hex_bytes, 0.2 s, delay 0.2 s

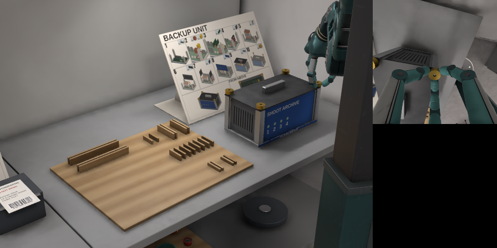R 405 674 1573, 0 100 -1, 35 -1 -94, 24, tips 0 -21 151, 18 10 152, -17 10 151. Base. Camera 816, 0 46 89, 100 1 0

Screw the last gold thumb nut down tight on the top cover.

8048028037F980F295D3B8007DA81380D8028127E080B80F800800800
